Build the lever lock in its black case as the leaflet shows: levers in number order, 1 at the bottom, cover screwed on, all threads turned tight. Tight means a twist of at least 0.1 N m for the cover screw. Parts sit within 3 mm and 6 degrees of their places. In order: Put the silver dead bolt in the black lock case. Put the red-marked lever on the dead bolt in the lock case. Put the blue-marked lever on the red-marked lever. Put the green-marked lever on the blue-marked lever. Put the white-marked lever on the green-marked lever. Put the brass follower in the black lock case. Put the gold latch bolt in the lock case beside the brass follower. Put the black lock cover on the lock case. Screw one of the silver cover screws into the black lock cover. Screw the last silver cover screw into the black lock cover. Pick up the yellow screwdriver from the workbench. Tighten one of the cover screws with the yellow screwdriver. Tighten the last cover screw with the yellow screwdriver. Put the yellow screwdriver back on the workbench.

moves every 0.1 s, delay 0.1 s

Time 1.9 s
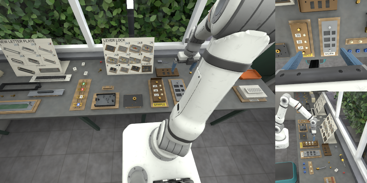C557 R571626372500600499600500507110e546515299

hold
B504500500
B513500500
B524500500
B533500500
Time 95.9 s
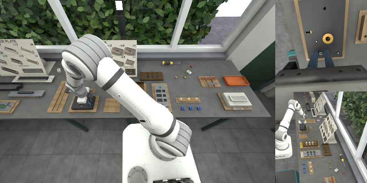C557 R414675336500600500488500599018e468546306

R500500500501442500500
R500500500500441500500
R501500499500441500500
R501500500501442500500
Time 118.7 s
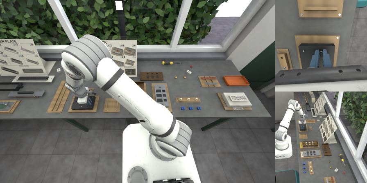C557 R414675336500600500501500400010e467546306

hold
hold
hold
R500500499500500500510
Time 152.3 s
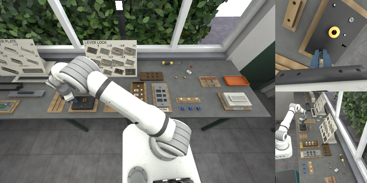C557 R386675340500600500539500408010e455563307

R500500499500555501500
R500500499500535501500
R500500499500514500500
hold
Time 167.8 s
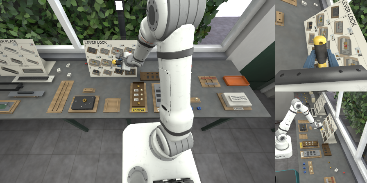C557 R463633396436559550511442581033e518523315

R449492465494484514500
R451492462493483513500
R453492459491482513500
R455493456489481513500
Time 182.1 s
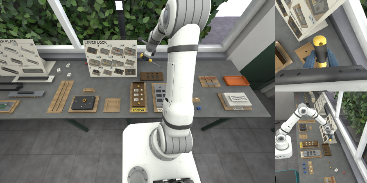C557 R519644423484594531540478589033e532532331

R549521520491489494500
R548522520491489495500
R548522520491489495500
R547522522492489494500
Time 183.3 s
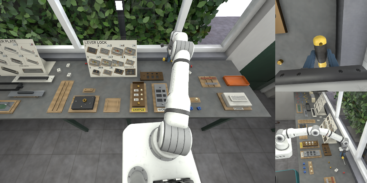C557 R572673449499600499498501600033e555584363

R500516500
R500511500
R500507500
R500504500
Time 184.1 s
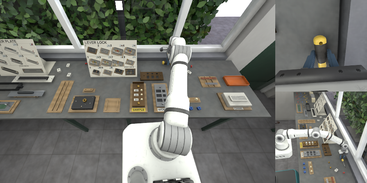C557 R573682450500600500497500600033e555589365

hold
R500499500
hold
hold
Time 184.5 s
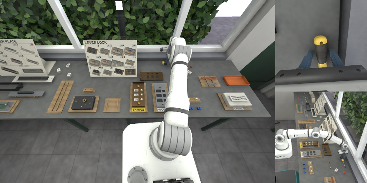C557 R573682450499600500497500600049e556589365

R500496500
R500488500
R500479500500500499500
R500472500
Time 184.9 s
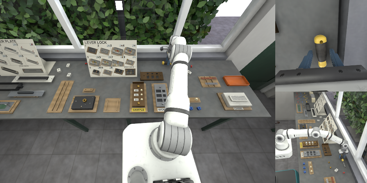C557 R573679450499600500497500600049e555588364

R499469497
R499469492
R497468485
R495467475
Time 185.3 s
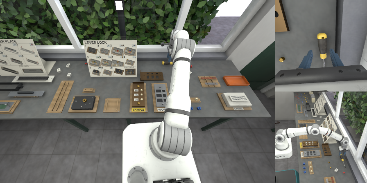C557 R572667448500600500497500600049e555579362

R493468468
R493470467
R494476472
R496483480
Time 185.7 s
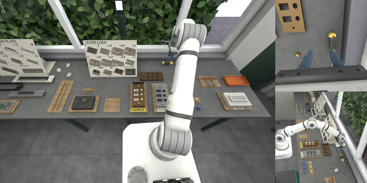C557 R570654435500600500497500600049e553559353

R498489487
R499493493
R499496496
hold
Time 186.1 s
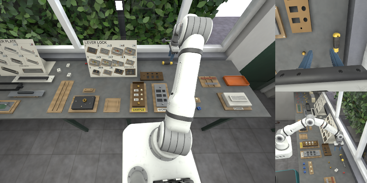C557 R569650430500600500497500600049e552551348

hold
hold
hold
hold
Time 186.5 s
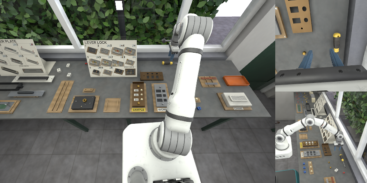C557 R569650430500600500497500600049e552550348

hold
hold
hold
hold
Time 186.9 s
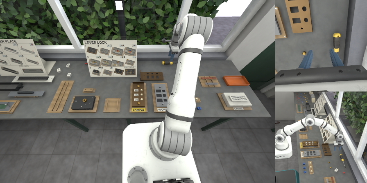C557 R569650430500600500497500600049e552550348

done
